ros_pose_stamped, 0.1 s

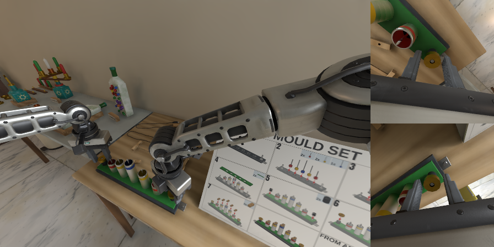R 303 126 840, 0 0 -100, -47 -88 0, 40. L 344 439 839, 0 0 -100, -40 91 0, 40. Base. Camera 124 27 1244, 78 25 -58, 30 -95 0
right_pose: {position: {x: 0.3034, y: 0.1257, z: 0.8398}, orientation: {x: 0.971, y: -0.241, z: 0.000, w: 0.001}}
right_gripper: {position: 0.0404}
left_pose: {position: {x: 0.3439, y: 0.4391, z: 0.8395}, orientation: {x: -0.206, y: 0.978, z: -0.001, w: 0.001}}
left_gripper: {position: 0.0402}
base: {forward: 0.0000, left: 0.0000, turn_left: 0.000}

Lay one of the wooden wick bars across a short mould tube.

right_pose: {position: {x: 0.3034, y: 0.1257, z: 0.8458}, orientation: {x: 0.970, y: -0.241, z: 0.000, w: 0.000}}
left_pose: {position: {x: 0.3439, y: 0.4391, z: 0.8475}, orientation: {x: -0.206, y: 0.979, z: -0.001, w: 0.001}}
